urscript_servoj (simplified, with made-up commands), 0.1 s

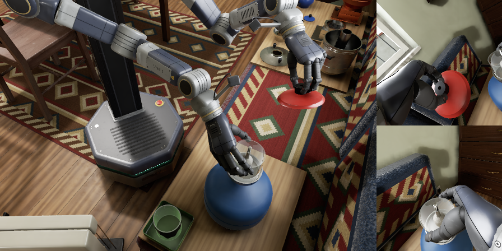R joints -57 62 57 47 -61 -37 75, 679 170 344, 39 59 -71, 83 -55 1, 89, tips 15 -4 124, 21 100 126, 4 99 125, -13 95 121, -27 96 106. L joints 49 48 -31 90 40 -71 -9, 614 370 450, 37 -3 -93, -92 6 -38, 24, tips 15 -26 124, 23 -65 126, 6 -66 125, -10 -43 56, -22 -42 51. Torso joints 415. Base. Camera 974 -150 976, -56 27 -78, 45 89 -1
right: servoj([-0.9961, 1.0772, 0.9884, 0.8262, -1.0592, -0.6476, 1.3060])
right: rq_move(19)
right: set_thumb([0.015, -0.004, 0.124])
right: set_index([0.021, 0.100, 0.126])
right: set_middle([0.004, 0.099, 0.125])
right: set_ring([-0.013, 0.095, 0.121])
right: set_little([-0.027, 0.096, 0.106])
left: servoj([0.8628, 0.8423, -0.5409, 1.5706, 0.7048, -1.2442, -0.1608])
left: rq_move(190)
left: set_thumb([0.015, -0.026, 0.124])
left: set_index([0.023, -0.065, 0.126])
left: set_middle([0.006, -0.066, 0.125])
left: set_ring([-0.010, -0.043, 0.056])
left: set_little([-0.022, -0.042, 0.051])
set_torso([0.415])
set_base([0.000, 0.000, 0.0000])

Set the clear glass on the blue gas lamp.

right: servoj([-0.9962, 1.0770, 0.9888, 0.8258, -1.0596, -0.6487, 1.3067])
right: rq_move(0)
right: set_thumb([0.015, -0.011, 0.123])
right: set_index([0.021, 0.105, 0.125])
right: set_middle([0.004, 0.106, 0.125])
right: set_ring([-0.013, 0.106, 0.121])
right: set_little([-0.027, 0.103, 0.103])
left: rq_move(230)
left: set_thumb([0.017, -0.046, 0.119])
left: set_index([0.022, -0.054, 0.122])
left: set_middle([0.006, -0.058, 0.122])
left: set_little([-0.021, -0.041, 0.051])
set_base([0.000, 0.000, -0.0002])
